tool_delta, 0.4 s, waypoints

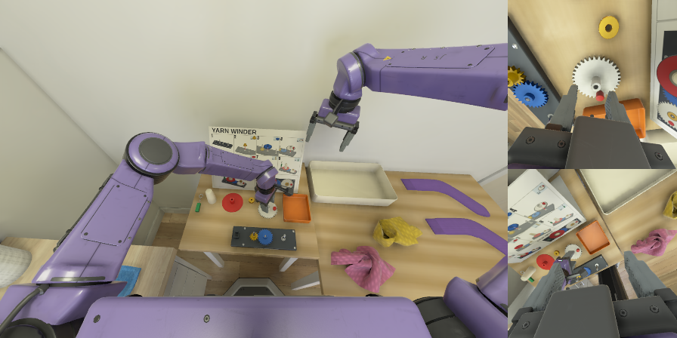R 224 365 395, 0 100 0, 91 0 -42, 94. L 61 666 326, 12 99 -8, 52 1 85, 44. Base. Head 0 52. Camera 728, 0 79 62, 100 0 0

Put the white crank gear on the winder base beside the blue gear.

R500500500 L504505509500500500500 B500500500
